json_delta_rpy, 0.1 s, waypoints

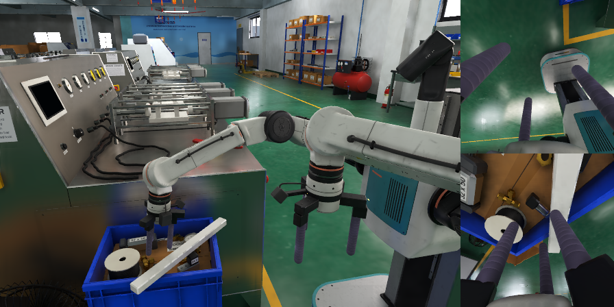R 828 -119 664, 14 3 -99, -99 5 -14, 64. L 468 209 855, 0 0 -100, 0 -100 0, 116. Camera 752 683 1252, -19 -92 -34, -98 20 -1

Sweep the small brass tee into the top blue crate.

{"right": {"position": {"x": 13.0, "y": -4.9, "z": -30.5}, "rotation": {"roll": -0.7, "pitch": -0.2, "yaw": 0.3}, "grip": 0.47}, "left": {"position": {"x": 0.2, "y": 0.0, "z": -0.8}, "rotation": {"roll": 0.1, "pitch": 0.0, "yaw": 0.0}}}
